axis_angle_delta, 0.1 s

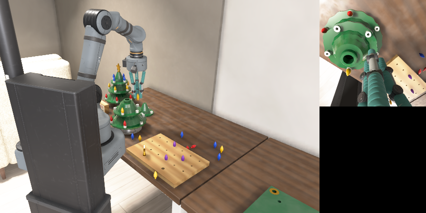R 490 24 187, 0 -1 -100, 87 -50 0, 17. Base. Camera -592 -503 664, 85 32 -41, 36 -93 1

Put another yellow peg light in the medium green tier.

position: 1.8 5.5 0.5; rotation: 0.05 0.01 -1.00 7.7; gripper: 1.3
base: 0.0 0.0 0.0
